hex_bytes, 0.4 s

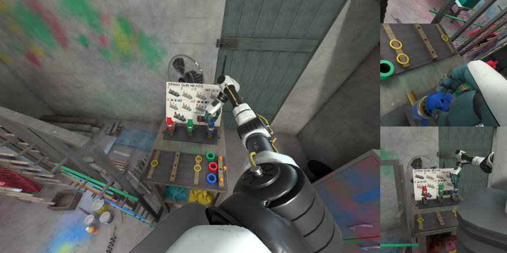R 132 544 579, 0 100 0, -90 0 -44, 23, tips 15 28 124, 24 66 125, 6 65 125, -10 43 56, -22 42 51. Base. Head -40 45. Camera 1538, 0 71 70, 100 0 0

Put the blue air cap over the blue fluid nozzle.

7FB804879800800800EA5800800800800800800800800800800800800800800800800800800800800
